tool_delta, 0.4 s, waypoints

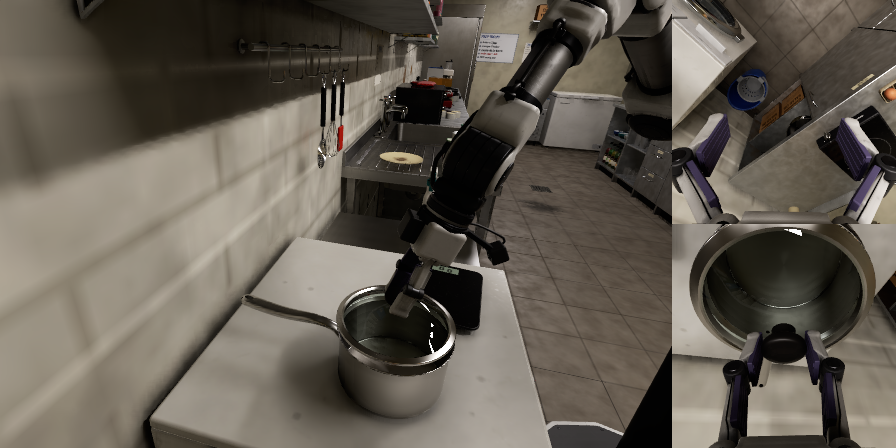R 107 326 457, -34 94 0, 0 0 -100, 39. L 469 22 75, 0 100 0, 50 0 -86, 96. Camera 482, 2 42 91, 100 -4 0

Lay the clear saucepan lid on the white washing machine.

R456439487502500504491 L502501499500500500500
